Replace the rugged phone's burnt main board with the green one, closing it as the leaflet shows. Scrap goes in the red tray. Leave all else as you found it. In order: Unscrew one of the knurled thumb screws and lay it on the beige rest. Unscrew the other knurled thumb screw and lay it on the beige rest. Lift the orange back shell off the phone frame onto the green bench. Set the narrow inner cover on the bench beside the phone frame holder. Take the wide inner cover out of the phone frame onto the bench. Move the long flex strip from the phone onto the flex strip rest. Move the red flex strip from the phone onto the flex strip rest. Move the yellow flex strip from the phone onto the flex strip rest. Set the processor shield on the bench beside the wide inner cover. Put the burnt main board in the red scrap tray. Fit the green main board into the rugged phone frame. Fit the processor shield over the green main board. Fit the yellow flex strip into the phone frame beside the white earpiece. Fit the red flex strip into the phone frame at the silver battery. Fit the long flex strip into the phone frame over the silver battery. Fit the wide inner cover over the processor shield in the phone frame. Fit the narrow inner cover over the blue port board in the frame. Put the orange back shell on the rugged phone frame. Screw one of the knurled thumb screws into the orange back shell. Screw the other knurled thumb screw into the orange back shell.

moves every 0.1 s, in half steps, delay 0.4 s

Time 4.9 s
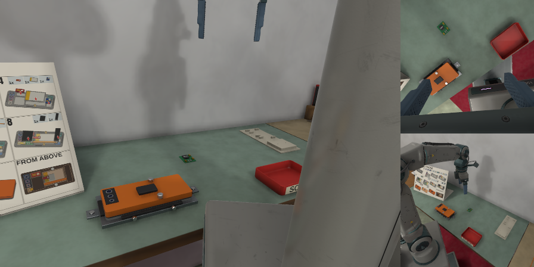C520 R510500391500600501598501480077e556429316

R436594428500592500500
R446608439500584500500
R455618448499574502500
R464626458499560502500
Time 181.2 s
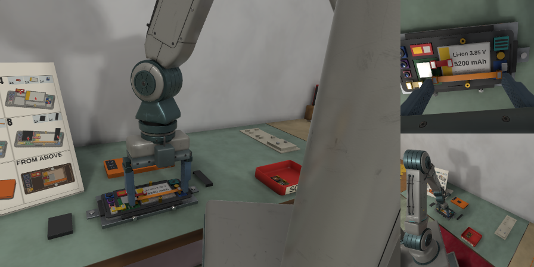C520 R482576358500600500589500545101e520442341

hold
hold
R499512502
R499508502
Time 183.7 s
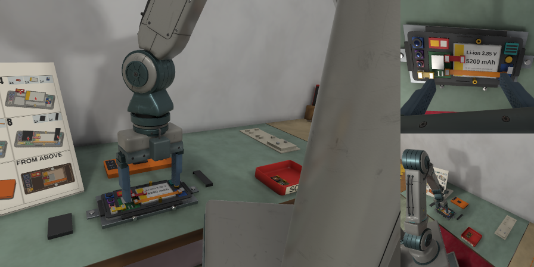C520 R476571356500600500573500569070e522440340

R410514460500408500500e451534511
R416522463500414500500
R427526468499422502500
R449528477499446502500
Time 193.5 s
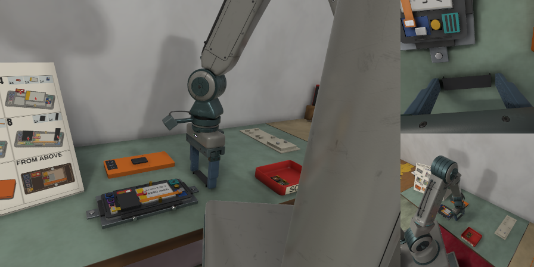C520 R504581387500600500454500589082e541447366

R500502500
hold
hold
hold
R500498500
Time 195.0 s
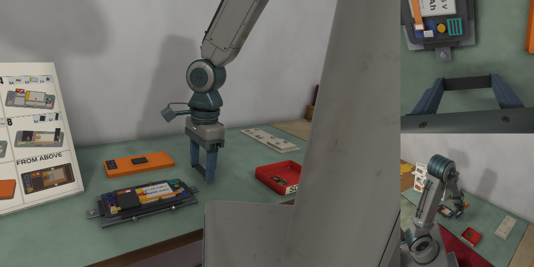C520 R502573385500600500454500589070e543442359

R480526476
R491520490
hold
hold
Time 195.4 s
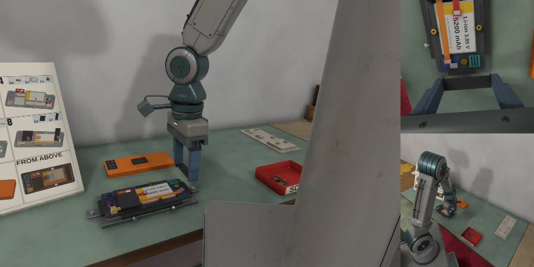C520 R491571372500600500454500589070e537441354

hold
R502510501
R503516499
R501518498
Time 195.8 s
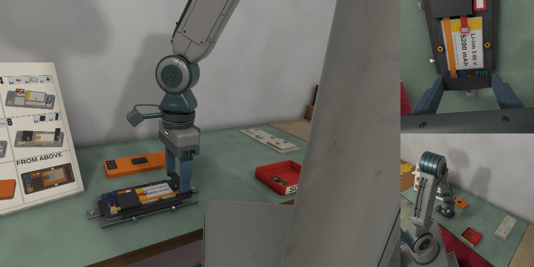C520 R490573370500600500454500589070e535442355

R500514500
R500514500
R500516500
R500520500
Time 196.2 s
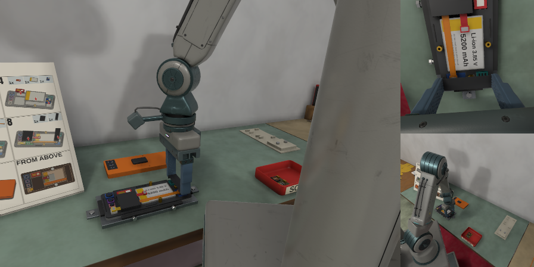C520 R490576370500600500454500589070e533443356

R500524500
R502524501
hold
R500516500
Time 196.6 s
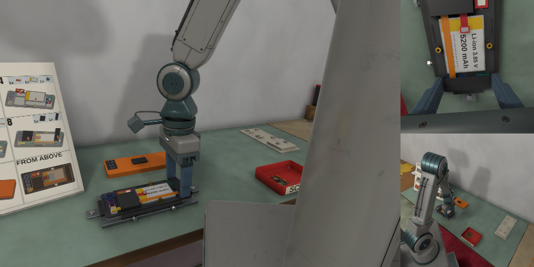C520 R490577370500600500454500589070e532444357

R500508500
R500502500
R500498500
hold
hold
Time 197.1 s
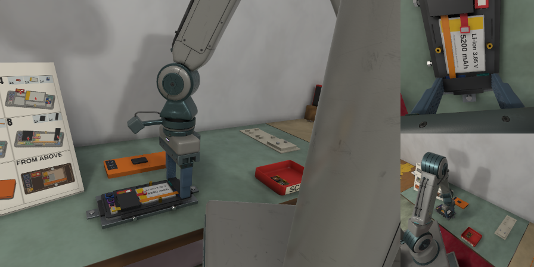C520 R490577370500600500454500589070e533444357

R500502500
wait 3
R500502500500500500510
hold
hold
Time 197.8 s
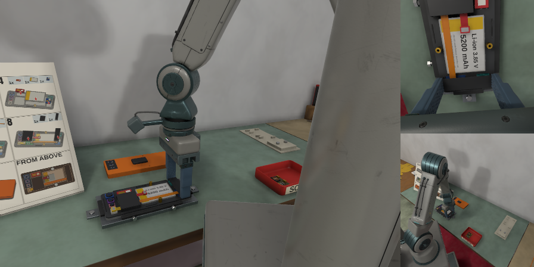C520 R490577370500600500454500589070e533444357

hold
R500498500
R500492500
R500488500
R499484502500504500500
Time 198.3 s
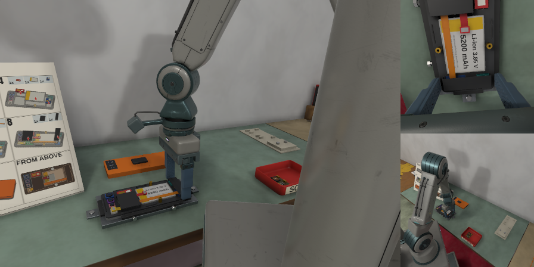C520 R490577370500600500454500589080e533444357

R491480511500520500500
R479478523500542500474
R463482540500566500500
R449488556500584500500
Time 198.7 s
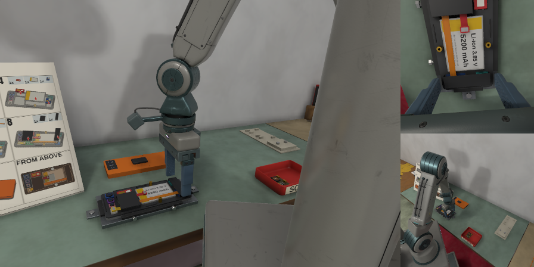C520 R490574370500600500455500589080e534442355

R443494565501590498500
R441498568503592499500
R439504569502592501500
R439508569502590501500
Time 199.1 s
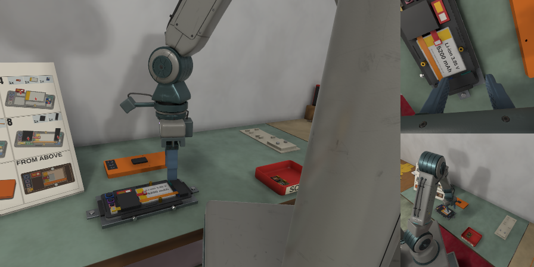C520 R483570378500600500498500600054e532443355

R443514565502586501500
R449520556502578501500
R463524540502558501500
R477524527502534501500
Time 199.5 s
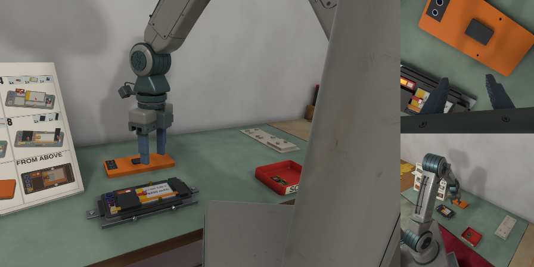C520 R470570393500600500560500580054e521450359

R491516511502514501500
hold
R500502500500500500500
hold
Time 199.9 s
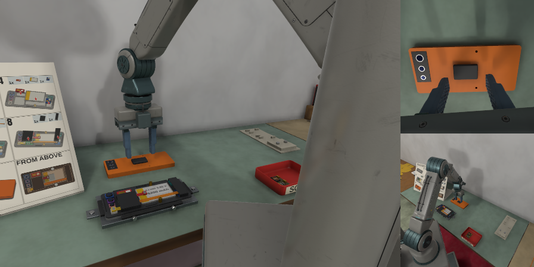C520 R461574402500600500588500547054e513457362

hold
R501512498
R501522498
R500522500
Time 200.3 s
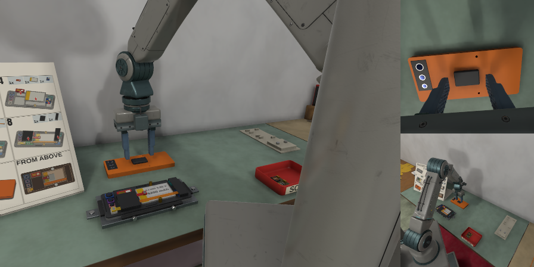C520 R461575402500600500589500545054e512458363

R500514500
hold
hold
hold
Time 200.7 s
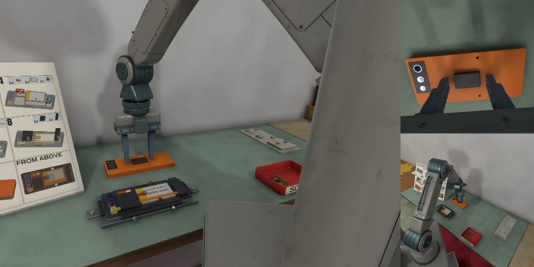C520 R461578402500600500589500545054e511459364

R500502500500502500477
hold
R500502500500500500500
hold
hold
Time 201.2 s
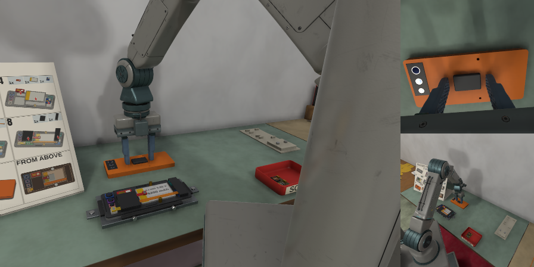C520 R461578402500600500589500545054e511460364

hold
R500500500
R500496500
R500490500
R501484498
R505472489
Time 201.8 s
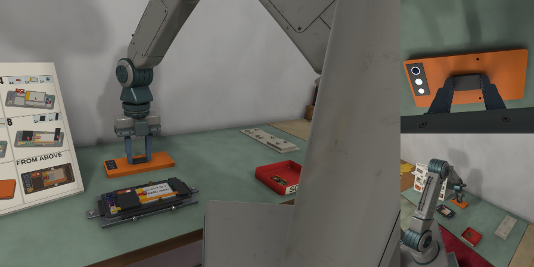C520 R461578402500600500589500545039e511460364

R509460474
R520456441
R530460408
R537474387
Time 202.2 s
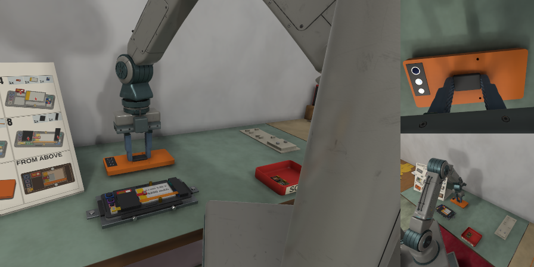C520 R461574401500600500589500545039e512457362

R542488381
R538502388
R532512403
R524524432
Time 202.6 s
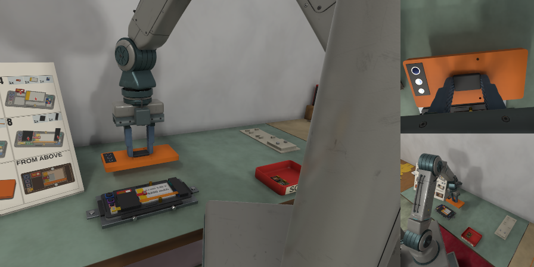C520 R467566384500600501589500545039e518446350

R513528460
R505520483
hold
hold
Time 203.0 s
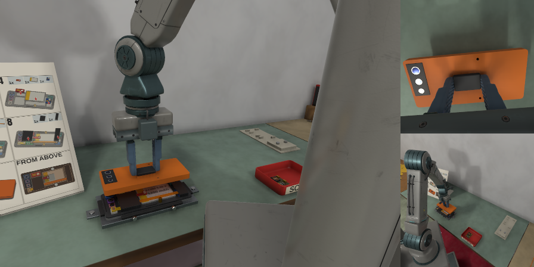C520 R474568364500600501589500545039e522441341

R502502501
R500504500
R503512499
R502522501
R502522501
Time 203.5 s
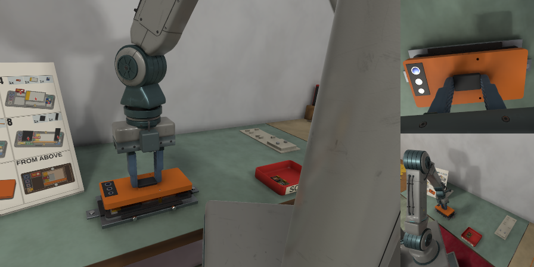C520 R475570362500600500589500545039e521441341

R500516500
R500514500
R500516500
R502522501
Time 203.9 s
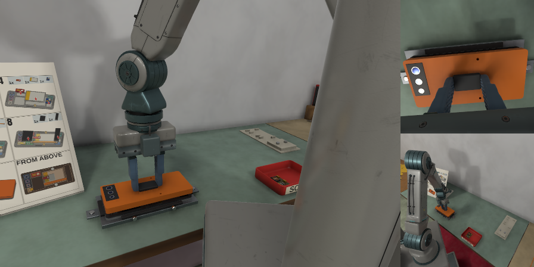C520 R475573362500600500589500545039e519443342

R502528501
R502528501
R502526501500500500500
R502518501
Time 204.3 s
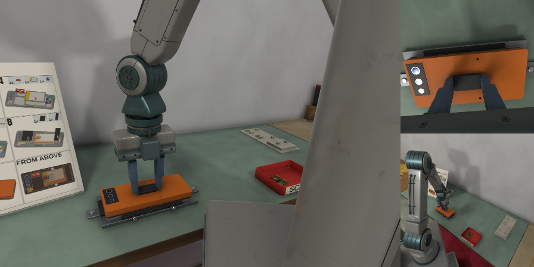C520 R475574362500600500589500545039e518443342

R502510501
R502502501
R502498501
hold
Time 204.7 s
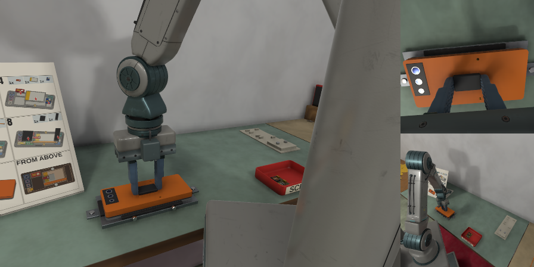C520 R475575362499600500589500545039e518443342

R502496501
hold
hold
R500502500500500500500
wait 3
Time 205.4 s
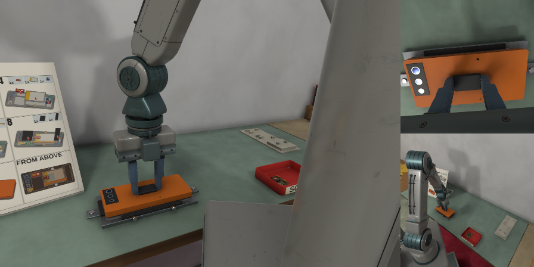C520 R475575362499600500589500545039e518443342

R502502501500500500511
hold
hold
hold
hold
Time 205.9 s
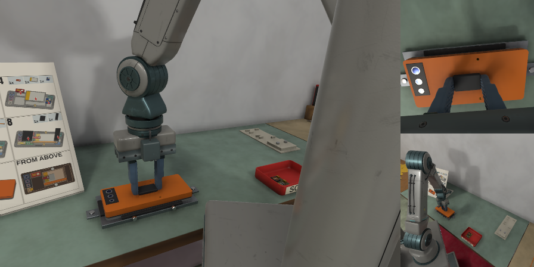C520 R475575362499600500589500545039e518443342

hold
R500496500
R500492500
R500488500
R502486501
R512480512498496499500
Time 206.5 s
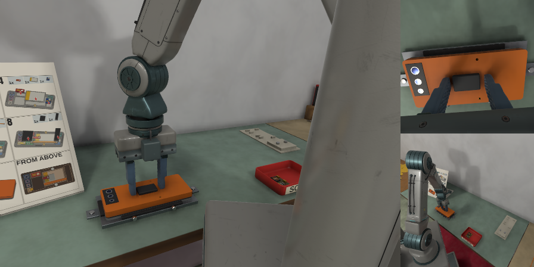C520 R475574362500600500589500545050e518443342

R530474526498490499470
R555476548500486500500
R578480567500482500500
R591484582498480499500
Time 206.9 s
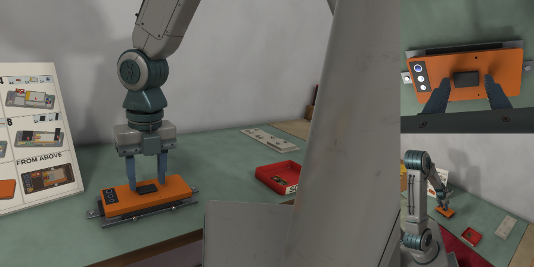C520 R476570363500600500589500546050e521441341

R595488586498478499500
R595494586500478500500
R597498587500480500500
R596498588500480500500
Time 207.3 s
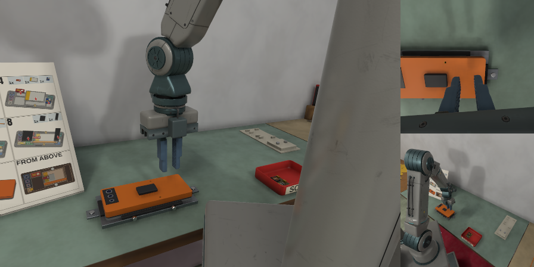C520 R490566376500600500582500557020e532438344

R597500587500480500500
R597502587501480498500
R597506587501480498500
R596508588500480500500
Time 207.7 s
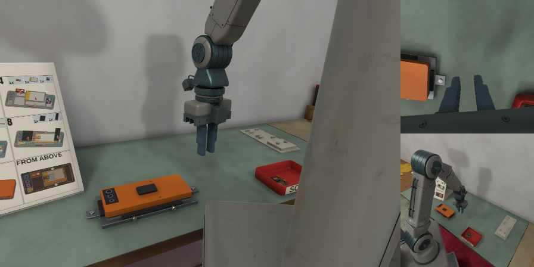C520 R510564395499600499573501569020e543438351

R597508587500482500500
R597510587500482500500
R595512586500480500500
R597518587503480499500
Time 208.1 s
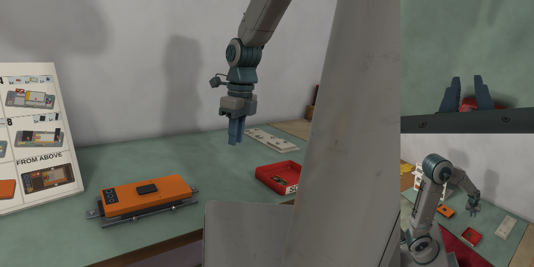C520 R530565413500600499562501579020e552441360

R594520583503480499500
R585524575500482500500
R572528565500484500500
R550532546500490500500
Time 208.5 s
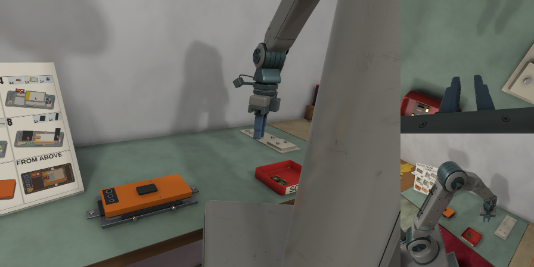C520 R551567432500600500550501586020e563448371

R529530528
R512520512501498498500
R505508504
hold
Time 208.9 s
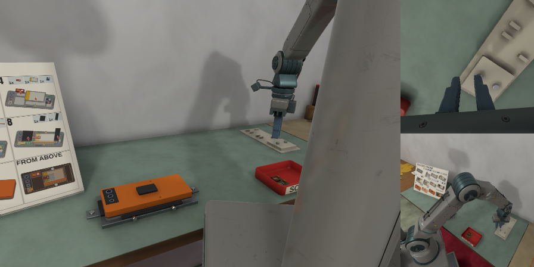C520 R566572446499600499540501591020e571457380

hold
hold
hold
R498502499
